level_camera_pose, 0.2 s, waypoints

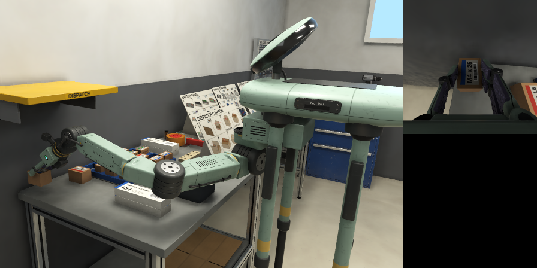R -586 462 1114, -70 64 31, 41 0 91, 47. Base. Camera 553, 1 26 97, 100 -4 0
R354615529430564531541500591047 B500500500

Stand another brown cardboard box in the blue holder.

R355608531430564531541500591039 B500500501
